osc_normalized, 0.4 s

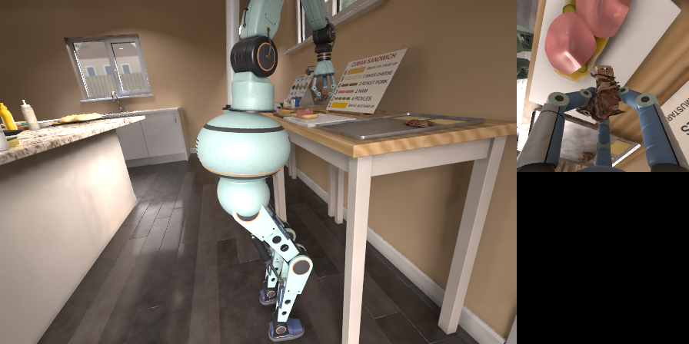R 331 209 985, 1 -1 -100, 100 -3 1, 17, tips 0 -16 146, 13 9 144, -14 11 144. Base. Camera -184 -825 1028, 16 93 -32, 98 -20 -9

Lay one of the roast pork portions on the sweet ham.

[-0.292, 0.576, -0.019, 0.000, 0.006, 0.040, 0.98, 0.000, 0.000, 0.000, 0.000, 0.000, 0.000, 0.000, 0.000, 0.000, 0.000, 0.000, 0.000]
